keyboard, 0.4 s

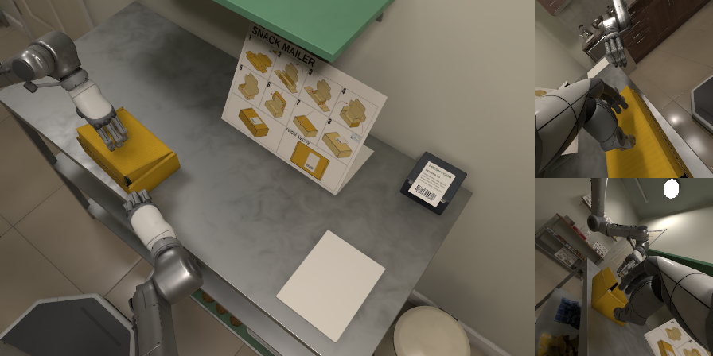R -291 907 465, -24 73 64, -50 -66 56, 36, tips 14 25 134, 25 77 135, 6 78 135, -11 75 131. L -416 883 673, 0 100 1, -72 0 69, 53, tips 13 -16 134, 25 -86 135, 6 -86 135, -11 -86 132. Base. Camera 1872, 0 85 53, 100 0 0

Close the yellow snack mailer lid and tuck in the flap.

R> d102 r23 s56 i1 e13 j3 x9 thumb 1 2 1 index 0 -3 0 middle 0 -3 0 ring 0 -1 0 L> a7 f37 s8
